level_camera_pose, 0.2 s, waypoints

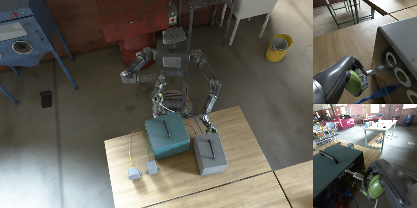R -82 1783 1047, 32 77 -55, -86 0 -50, 0, tips 16 35 106, 19 53 109, 7 45 63, -10 43 56, -22 42 51. L 346 1988 829, -18 85 -49, -94 -29 -16, 0, tips 15 -37 107, 18 -55 110, 7 -45 63, -10 -43 56, -22 -42 50. Base. Camera 2040, -5 86 51, 100 6 0
R480946512532577445414500450000t500500500i500500500m500500500r500500500l500500500 L587997457482585451406471484000t500500500i500500500m500500500r500500500l500500500 B500500500

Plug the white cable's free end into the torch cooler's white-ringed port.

R480946511532577445414500450000t502510495i502491494 L587996455482585450406471485000t506480487i504520485l501500500
